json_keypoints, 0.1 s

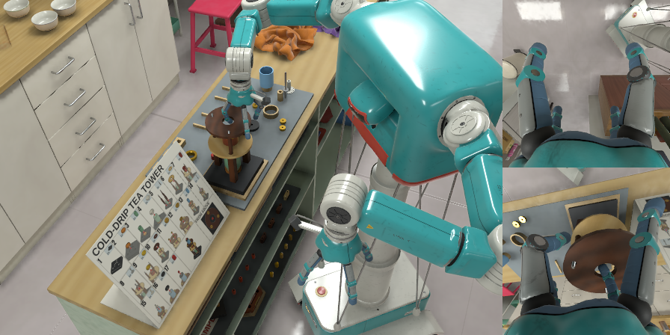R 379 -268 1052, 1 -1 -100, 99 -17 1, 62, tips 0 -38 123, 90 0 114, 0 38 123, -88 0 115. L 405 398 1213, 0 0 -100, 0 -100 0, 126, tips 0 73 123, 73 0 123, 0 -73 123, -73 0 123. Base. Camera 710 884 2118, -20 -65 -73, -94 34 -5
{"right": {"points": [377.8, -267.2, 1171.9, 338.8, -261.1, 1051.4, 419.4, -274.7, 1052.3], "thumb": [0.0, -37.5, 122.5], "index": [90.0, 0.0, 113.9], "middle": [0.0, 37.6, 123.1], "ring": [-88.2, 0.0, 114.9]}, "left": {"points": [405.3, 397.7, 1333.3, 405.0, 324.8, 1213.2, 404.8, 470.9, 1213.4], "thumb": [0.0, 72.7, 123.1], "index": [72.8, 0.0, 123.1], "middle": [0.0, -72.8, 123.1], "ring": [-72.8, 0.0, 123.1]}, "base": [0.0, 0.0, 0.000]}

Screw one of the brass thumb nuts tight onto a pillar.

{"right": {"points": [378.7, -267.3, 1178.6, 339.6, -261.1, 1058.1, 420.3, -274.7, 1059.0], "thumb": [0.0, -37.8, 123.6], "index": [92.5, 0.0, 111.6], "middle": [0.0, 37.4, 123.1], "ring": [-95.3, 0.0, 109.2]}, "base": [-0.1, 0.0, 0.000]}
